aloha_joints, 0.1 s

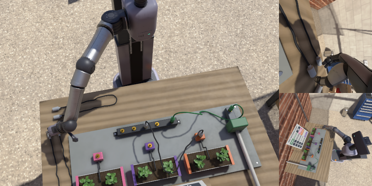R joints 96 42 4 41 117 59 -106, 424 -599 879, -43 -2 -90, 5 -100 0, 36, tips 13 15 104, 20 64 105, 6 63 105, -8 34 55. Torso joints 832. Base. Camera 997 -300 2263, -42 13 -90, 30 95 0
[1.670, 0.735, 0.068, 0.719, 2.045, 1.023, -1.850, 0.45, 0.013, 0.015, 0.104, 0.020, 0.064, 0.105, 0.006, 0.063, 0.105, -0.008, 0.034, 0.055, 0.832, 0.000, 0.000, 0.000]

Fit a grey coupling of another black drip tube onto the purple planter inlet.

[1.523, 0.717, 0.131, 0.583, 2.095, 1.034, -1.877, 0.45, 0.013, 0.015, 0.105, 0.021, 0.064, 0.105, 0.006, 0.064, 0.105, -0.008, 0.034, 0.055, 0.832, 0.000, 0.000, 0.000]
